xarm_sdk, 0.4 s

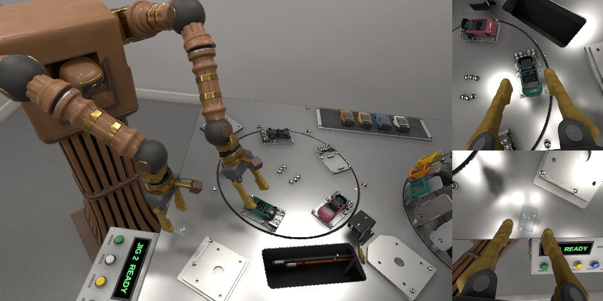R 595 36 63, 15 8 -99, 51 -86 0, 54. L 673 251 71, 57 22 -79, 36 -93 0, 60. Camera 1003 -131 726, -55 45 -70, 60 80 3
right.set_servo_cartesian([594.9, 36.3, 62.9, 179.9, -9.7, 30.5])
right.set_gripper_position(456)
left.set_servo_cartesian([672.7, 251.2, 71.2, 179.8, -37.5, 21.4])
left.set_gripper_position(511)

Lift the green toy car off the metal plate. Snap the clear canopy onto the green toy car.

right.set_servo_cartesian([595.1, 36.4, 53.2, 179.7, -9.9, 30.5])
right.set_gripper_position(405)
left.set_servo_cartesian([678.0, 252.1, 62.2, 180.0, -37.9, 21.4])
left.set_gripper_position(477)
